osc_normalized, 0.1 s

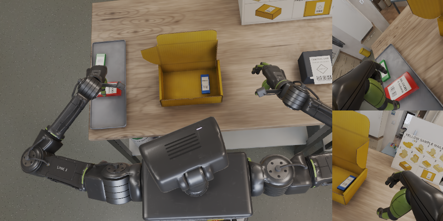R 406 -244 999, 13 34 -93, 99 -3 12, 63, tips 15 8 124, 24 85 125, 6 86 126, -10 41 65, -21 39 60. L 475 340 938, 0 12 -99, -100 3 0, 54, tips 15 0 124, 15 -94 125, 7 -44 74, -10 -40 66, -22 -39 59. Base. Camera -87 -12 2179, 32 8 -94, -4 -99 -10

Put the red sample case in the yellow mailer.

[0.000, 0.000, 0.000, 0.000, 0.000, 0.000, -0.31, 0.000, 0.000, 0.000, 0.000, 0.000, 0.000, 0.000, 0.000, 0.000, 0.000, 0.000, 0.000, 0.000, 0.000, 0.000, -0.004, 0.006, -0.057, 0.000, 0.000, 0.000, -0.11, 0.000, 0.000, 0.000, 0.000, 0.000, 0.000, 0.000, 0.000, 0.000, 0.000, 0.000, 0.000, 0.000, 0.000, 0.000, 0.000, 0.000, 0.000]
